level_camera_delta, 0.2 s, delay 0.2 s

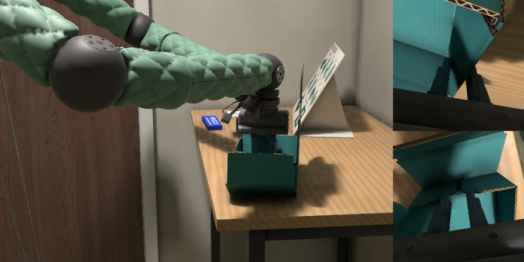R 147 392 1238, 0 100 0, -98 0 19, 24. L 210 415 1458, 47 85 -22, 19 14 97, 24. Base. Camera 471, 0 25 97, 100 2 0

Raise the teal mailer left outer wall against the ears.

R499507500500500500501 L500519506516500498491 B500500500
